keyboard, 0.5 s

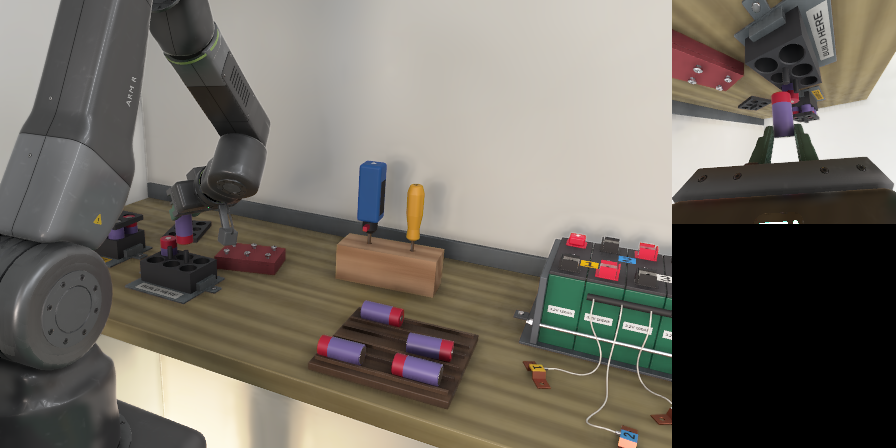R -259 343 1016, -53 54 65, -78 0 -63, 29. Base. Camera 477, 1 33 94, 100 -4 0

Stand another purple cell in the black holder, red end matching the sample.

> d1 f40 s1 j1 x29
